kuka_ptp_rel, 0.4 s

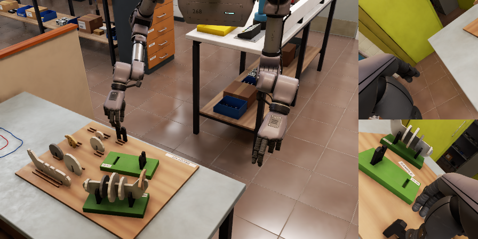R joints -48 29 117 1 -28 29, 240 -377 118, 6 1 -100, 100 -1 6, 30, tips 15 24 125, 22 69 125, 5 69 125, -11 40 66, -27 38 59. L joints -4 0 122 10 -79 -14, 444 240 231, 5 -1 -100, -96 26 -5, 96, tips 15 12 123, 26 -105 124, 5 -106 125, -11 -40 66, -27 -38 60. Torso joints 637. Base. Camera 1378 227 983, -79 -23 -56, -26 96 -3

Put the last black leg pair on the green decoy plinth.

R: PTP_REL {A1 -1.33, A2 0.07, A3 -1.37, A4 -7.28, A5 0.45, A6 10.51}
R: GRIP(29.9)
